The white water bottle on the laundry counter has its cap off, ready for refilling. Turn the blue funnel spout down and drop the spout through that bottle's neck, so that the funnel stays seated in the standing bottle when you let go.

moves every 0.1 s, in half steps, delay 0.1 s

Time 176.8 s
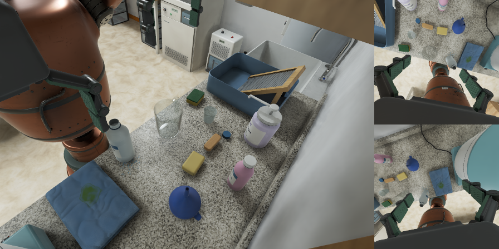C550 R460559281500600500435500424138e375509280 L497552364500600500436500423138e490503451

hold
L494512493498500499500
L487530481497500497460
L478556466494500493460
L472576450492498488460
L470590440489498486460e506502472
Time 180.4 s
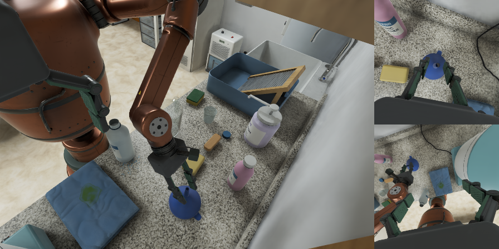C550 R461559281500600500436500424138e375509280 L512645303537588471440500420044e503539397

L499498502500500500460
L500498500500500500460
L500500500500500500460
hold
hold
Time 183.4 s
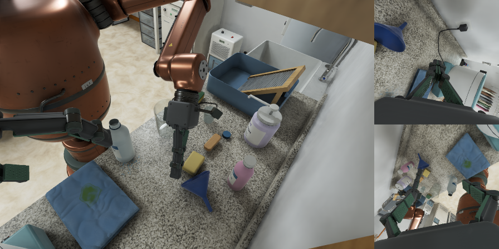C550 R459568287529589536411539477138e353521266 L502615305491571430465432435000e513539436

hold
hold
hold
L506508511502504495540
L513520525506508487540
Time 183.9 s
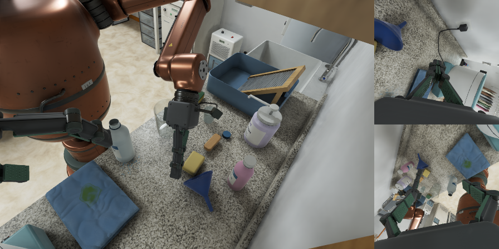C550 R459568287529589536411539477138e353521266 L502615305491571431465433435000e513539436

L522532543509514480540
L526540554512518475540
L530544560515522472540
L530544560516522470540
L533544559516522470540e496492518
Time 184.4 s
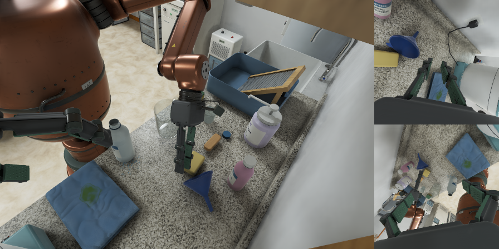C550 R459568287529589536411539477138e353521266 L508624316496578438445446436033e513539441

L533544559513520471540e497496521
L536546556513520471540
L535550549515520472540
L532560530515520472540
L527566508515520472540
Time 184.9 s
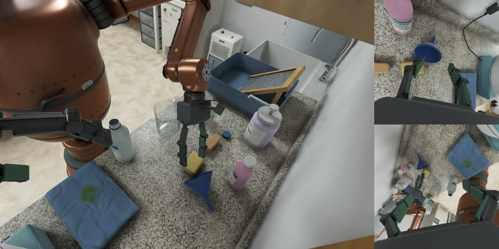C550 R459568287529589536411539477138e353521266 L517635329506584447424469443078e513539445

L519562491510516478540
L511548485507510485540
L507528490503504493537
hold
L500500500
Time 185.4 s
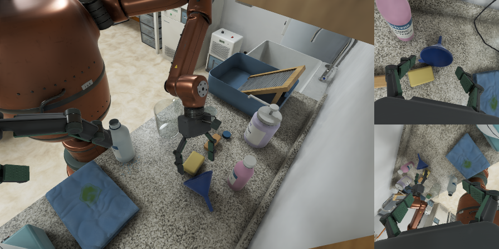C550 R459568287529589536411539477138e353521266 L520647327513587452415484449127e515546438

hold
hold
L502518490499500502500
L507538479e506526472
L509552471499500502500e508534464
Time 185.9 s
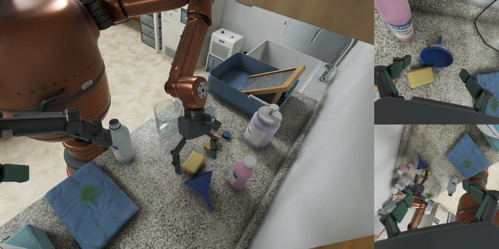C550 R459568287529589536411539477138e353521266 L521648327512586451416483449138e515547438

L510552469e507538461
L506544476e505534469
L503532484498500499500
L501516492
hold
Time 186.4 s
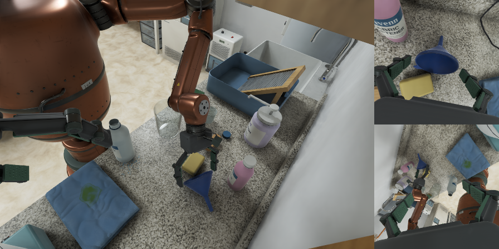C550 R459568287529589536411539477138e353521266 L522659321512586451416483449138e516554430

hold
L498498499500500500464
hold
hold
hold
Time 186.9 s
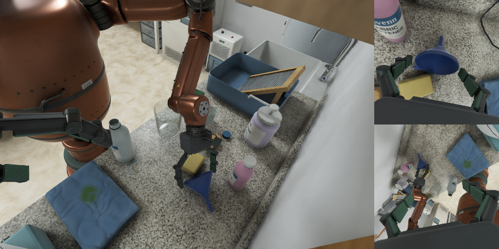C550 R459568287529589536411539477138e353521266 L522659320512586451416483449129e516555429

hold
hold
hold
hold
L500496500
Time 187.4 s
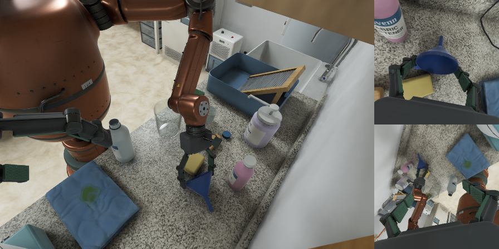C550 R459568287529589536411539477138e353521266 L522659320512586451416483449111e516555429

L500478500
L500452500
L497420501504504500500
L495402502510510498490
L489398504520518496500e463390475
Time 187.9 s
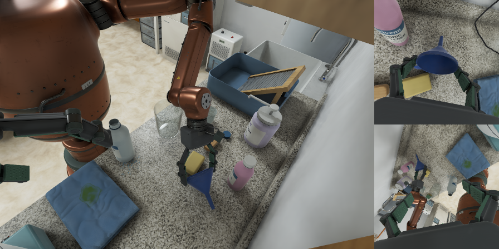C550 R459568287529589536411538477138e353521266 L522649320511587451415483450109e515549430

L484406506527526493500
L479408508532530493500
L474412510534530493500
L467412514533530495500
L464416517533530495500e468450468
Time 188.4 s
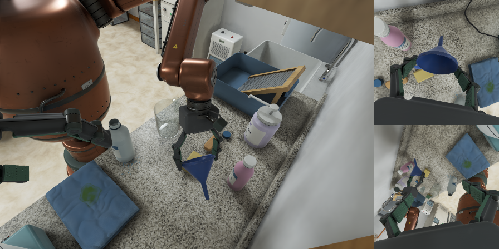C550 R459568287529589536411539477138e353521266 L518627322508595468406497467109e508529425

L458418520534530493500
L452422522534530493500
L447426524534530493500
L446430528534530493500
L440434530534530493500
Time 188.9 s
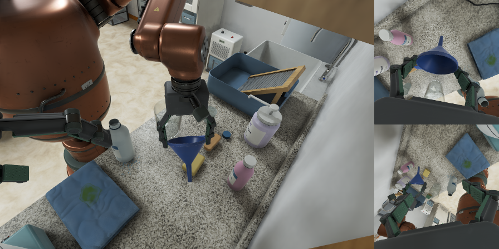C550 R459568287529589536411539477138e353521266 L508608327508599491401507492109e500518420

L438438531533530495500e460460467
L432444533533530495500
L430448534533530495500
L426454537534530493500
L426458537532530493500e457466465
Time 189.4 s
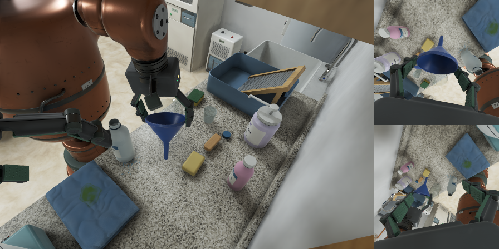C550 R459568287529589536411539477138e353521266 L492595335514598514402511519109e492509413

L424462538532530493500e454466466
L421464539534530493500e453470463
L422466537533530495500e451474462
L423466535531528494500
L421470534531528494500
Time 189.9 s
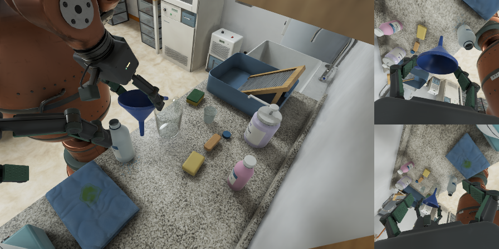C550 R459568287529589536411538477138e353521266 L473585344527590535412508547109e479500404

L416472534531528494500
L411480532528526495500
L411490526524520496500e440482457
L430512510514512498500
L453528496
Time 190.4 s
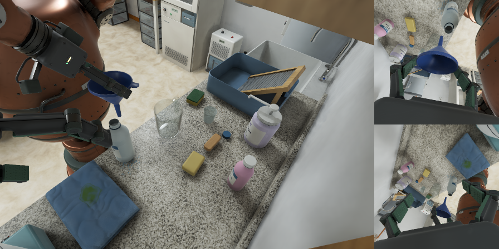C550 R459568287529589536411538477138e353521266 L455581351538581545423501563109e469497396

L479528493
hold
hold
L499498502
hold
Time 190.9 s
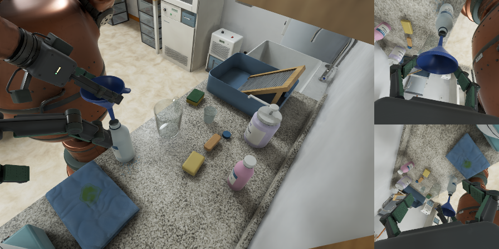C550 R459568287529589536411539477138e353521266 L451585350538580546423500564109e465498391

hold
L500498500491500500500
L500496500483500499500
L499494502476500500500
L498494504478500501500
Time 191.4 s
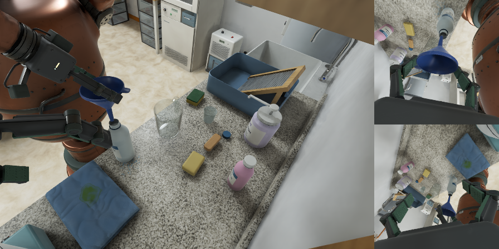C550 R459568287529589536411539477138e353521266 L450585350539584539423506564109e466496396

L497496501485500500500
L498498499
hold
hold
hold
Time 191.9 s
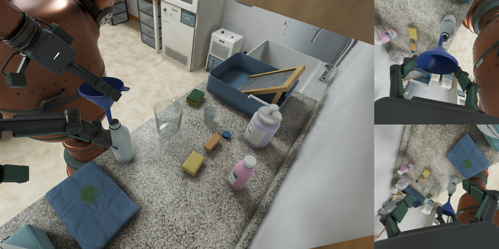C550 R459568287529589536411539477138e353521266 L450584349539586533423510563109e467494399

L501502503509500500500
L499504502518500499500
L498510499524500500500
L499516497522500499500
L500532500515500500500e491520463
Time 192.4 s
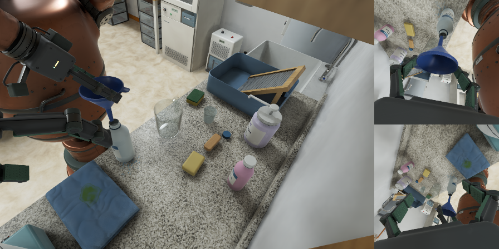C550 R459568287529589536411539477138e353521266 L450586349539582542423503564109e466496394

L501548503
L499558502500500500500
L499558502
L500552500
L499544502
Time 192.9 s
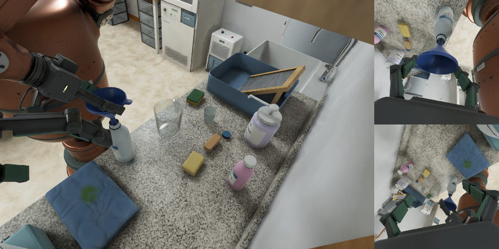C550 R459568287529589536411539477138e353521266 L450597349539580546423501564109e465502386

L500530500
L499520502
L499512502
hold
hold
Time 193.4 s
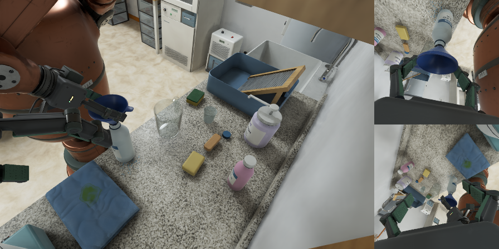C550 R459568287529589536411539477138e353521266 L450603350539580546423501564109e467505383

hold
L500498500500500500529
L500496500
hold
L498490499e491492500
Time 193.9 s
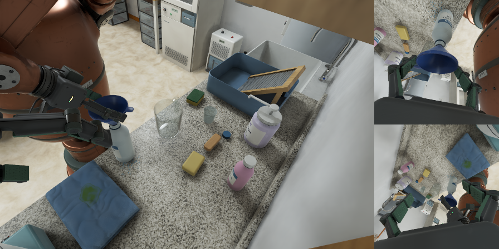C550 R459568287529589536411539477138e353521266 L450603349539580546423501564116e467505383

L493466492e484484506
L485438484e477476512
L479410477e474472514
L477396474e469468515
L480402476e471472511
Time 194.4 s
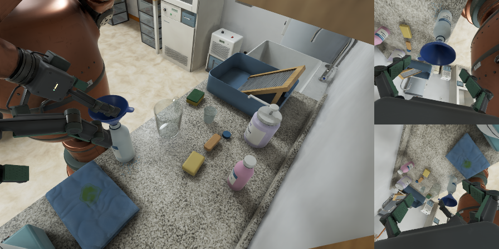C550 R459568287529589536411539477138e353521266 L447588345539580546423501564138e462499386

L482422481e475480506
L490454489
L495480496
hold
hold
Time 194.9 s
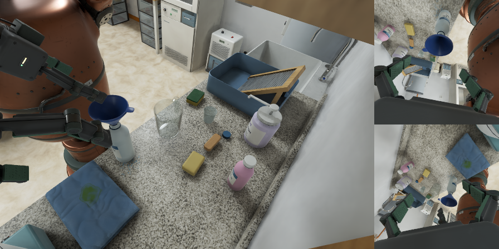C550 R459568287529589536411539477138e353521266 L444577343539580546423501564138e458497387

hold
hold
hold
hold
hold
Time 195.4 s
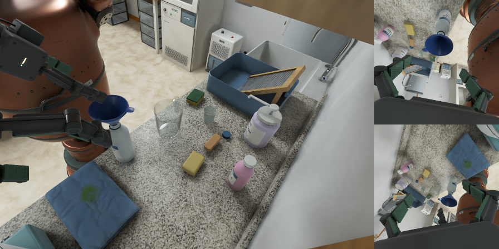C550 R459568287529589536411539477138e353521266 L444577343539580546423501564138e458497387

hold
hold
hold
hold
hold
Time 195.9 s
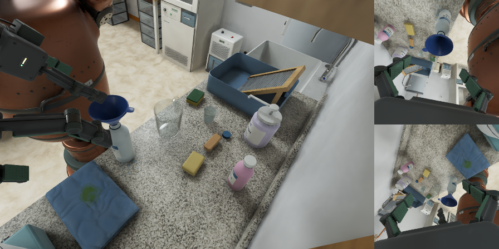C550 R459568287529589536411539477138e353521266 L444577343539580546423501564138e458497387

done
